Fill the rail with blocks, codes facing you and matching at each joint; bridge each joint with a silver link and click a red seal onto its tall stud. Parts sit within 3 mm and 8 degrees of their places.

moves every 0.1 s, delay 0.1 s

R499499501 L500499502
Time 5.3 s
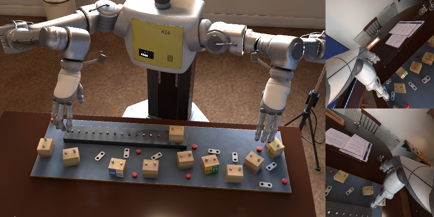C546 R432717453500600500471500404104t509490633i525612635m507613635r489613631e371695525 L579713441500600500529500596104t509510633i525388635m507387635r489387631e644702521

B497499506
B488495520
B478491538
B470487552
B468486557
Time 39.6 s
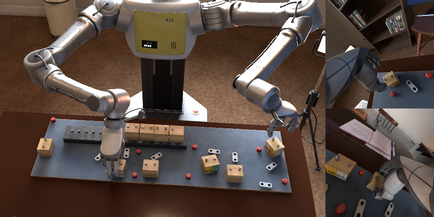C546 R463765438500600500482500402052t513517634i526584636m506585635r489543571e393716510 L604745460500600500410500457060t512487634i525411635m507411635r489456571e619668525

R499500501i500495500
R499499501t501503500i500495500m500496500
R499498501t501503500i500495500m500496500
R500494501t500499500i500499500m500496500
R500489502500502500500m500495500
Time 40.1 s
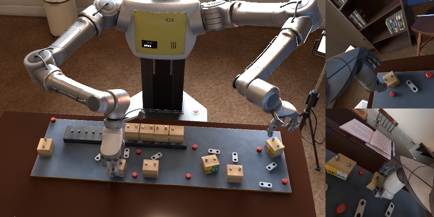C546 R463765438500600500482500402042t514520634i526578636m506579635r489543571e393716510 L604745460500600500410500457060t512487634i525411635m507411635r489456571e619668525

R499484505500509500500t501508499i500495499m500497499
R499481509500518500500t502527494i499486497m500491497r500500497
R499482513500527500500t505542486i498479494m500484493
R499485515500534501500t505545483i497477493m499481492r500500497
R499487516500538501500t505544483i497475492m499479492r500500497e529479487
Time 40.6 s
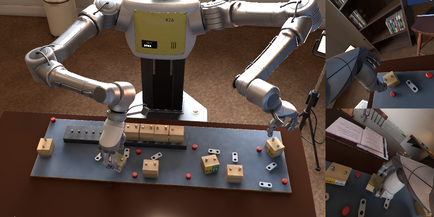C546 R463758441501600500459500409038t514522634i526577635m507577635r489543569e397711508 L604745461500600500410500457060t512487634i525411635m507411635r489456571e619668525

R499488517501538501500t505543483r500500497e529465490
R498488517501538501500t505543483r500500497e531459492
R497488517500538501500t505543483i496475492r500501497e530461495
R498488517500538500500t505543483r500501497e529465497
R498489517501539500500t505543483r500501497e529470498
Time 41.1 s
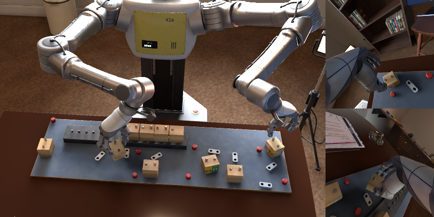C546 R462752449500600499410500456037t514523634i527576635m507577635r489544565e411694504 L604745460500600500410500457060t512487634i525411635m507411635r489456571e619668525

R497489517501538500500t505543483r500501497e528472499
R497489517501538500500t505543483e525472502
R498489517501538500500t505543483r500501499e523475503
R498488517501538500500t505543483r500502499e520478504
R497489517501538500500t505543483e516480505
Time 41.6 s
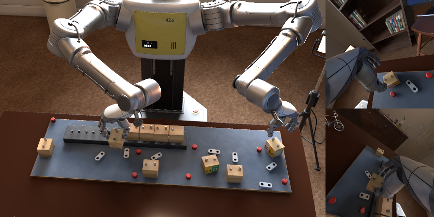C546 R462747458500600500403500525037t514523634i526577635m507577635r489545561e423678505 L604745460500600500410500457060t512487634i525411635m507411635r489456571e619668525

R497489517500539500500t505543483e512482505
R497489516500539500500t505543483e502491503
R497489517500538499500t505543483e490500501
R497490517501538499500t505543483e482504502
R497491517501538499500t505543483e479503503
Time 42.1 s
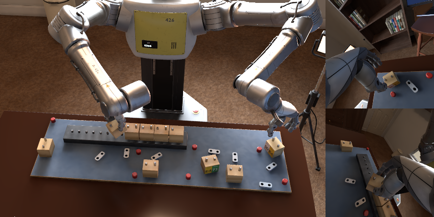C546 R461741466500600499443501582037t514523634i526577635m507577635r489547560e424670508 L604745460500600500410500457060t512487634i525411635m507411635r489456571e619668525

R497492517501538499500t505543483
R497496517501536499500t505543483
R498517512501526499500t505543483
R498537507500514500500t505543483
R499542503500506500500t505543483
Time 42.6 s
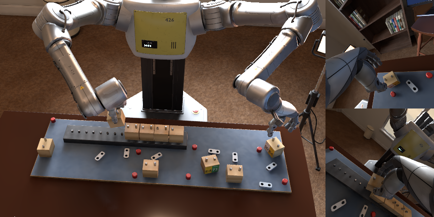C546 R460741474500600500502500600037t514523634i526577635m507577635r489547560e411671511 L604745461500600500410500457060t512487634i525411635m507411635r489456571e619668525

R500532501t505543483
R501519501500500499500t505543483
R502508501t505543483
Rt505543483
Rt505543483
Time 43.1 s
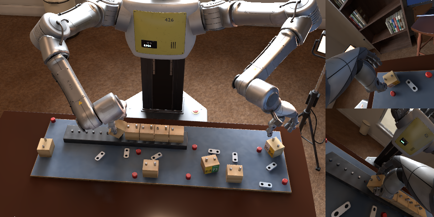C546 R459755475500600500507500600037t514523634i526576636m507577635r489547560e409678509 L603745460500600500410500457060t512487634i525411635m507411635r489456571e619668525

Rt505543483
R502498501t505543483
R500494501t505543483
R499488501t505543483
R499482501t505543483
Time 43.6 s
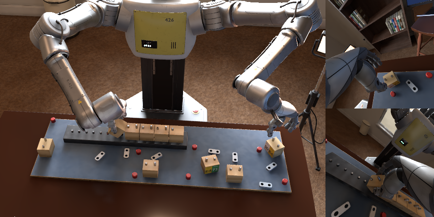C546 R459754475500600500507500600037t514523634i526576636m507577635r489547560e409677509 L604745460500600500410500457060t512487634i525411635m507411635r489456571e619668525

R498475501t505543483
R498471502t505543483
R498472502t505543483
R499476501t505543483
R499486501t505543483
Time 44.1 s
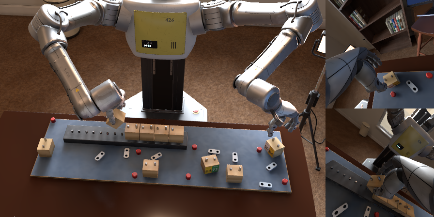C546 R459740475500600500507500600037t514523634i526576636m507577635r489547560e408672512 L604745461500600500410500457060t512487634i525411635m507411635r489456571e619668525

Rt505543483
Rt505543483
Rt505543483
R499499501t505543483
R496497498500497503500t505543483
R491496495500494506500t505543483
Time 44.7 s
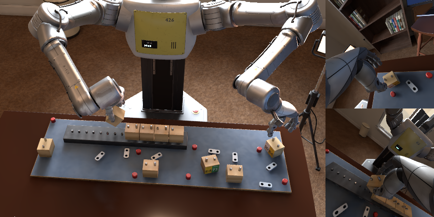C546 R458738475499600500506500600037t514523634i526576636m507577635r489547560e408670512 L604745460500600500410500457060t512487634i525411635m507411635r489456571e619668525

R487497492500490509500t505543483
R484499490500488511500t505543483
R482501489499487513500t505543483
R482502489498486514500t505543483
R481502489497486513500t505543483
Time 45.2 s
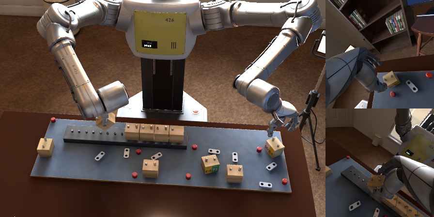C546 R450738469481598498486500599037t514523634i526576636m507577635r489547560e416670510 L604745460500600500410500457060t512487634i525411635m507411635r489456571e619668525

R481503489496486513500t505543483
R481504489496486513500t505543483
R481504489496486513500t505543483
R481505489495486513500t505543483
R481507490494486512500t505543483
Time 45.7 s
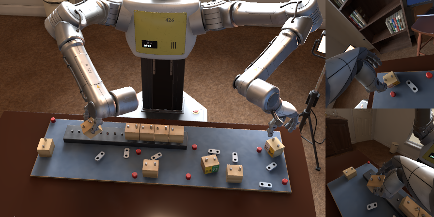C546 R439740462461591484461500592037t514523634i526576636m507577635r489547560e423668509 L604745460500600500410500457060t512487634i525411635m507411635r489456571e619668525

R480508490493486511500t505543483
R480509490492486511500t505543483e507496501
R480512491492486511500t505543483
R480517491492487511500t505543483
R481524491492487510500t505543483
